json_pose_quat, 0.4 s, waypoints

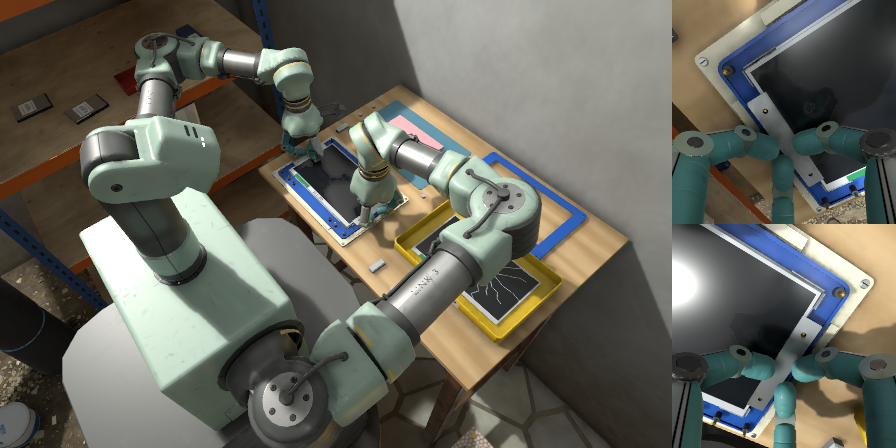R 413 88 833, 1 5 -100, -1 -100 -5, 16, tips 0 -17 132, 13 8 131, -13 9 131. L 412 329 833, 0 -6 -100, -1 -100 6, 11, tips 0 16 132, 10 -7 131, -10 -7 131. Base. Camera 32 -373 1644, 30 49 -82, 79 -61 -8
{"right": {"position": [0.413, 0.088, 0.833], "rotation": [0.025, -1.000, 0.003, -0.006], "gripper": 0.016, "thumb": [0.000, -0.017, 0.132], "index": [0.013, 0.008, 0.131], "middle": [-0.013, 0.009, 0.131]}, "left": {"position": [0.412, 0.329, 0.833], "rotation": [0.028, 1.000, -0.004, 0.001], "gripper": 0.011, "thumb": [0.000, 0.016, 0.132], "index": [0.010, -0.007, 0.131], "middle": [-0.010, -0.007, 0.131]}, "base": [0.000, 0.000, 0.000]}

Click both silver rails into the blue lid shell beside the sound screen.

{"right": {"position": [0.412, 0.087, 0.824], "rotation": [0.025, -1.000, 0.003, -0.005], "gripper": 0.000, "thumb": [0.000, -0.013, 0.130], "index": [0.010, 0.006, 0.129], "middle": [-0.010, 0.006, 0.130]}, "left": {"position": [0.411, 0.329, 0.824], "rotation": [0.027, 1.000, -0.004, 0.000], "gripper": 0.000, "thumb": [0.000, 0.011, 0.130], "index": [0.006, -0.003, 0.128], "middle": [-0.006, -0.003, 0.128]}}
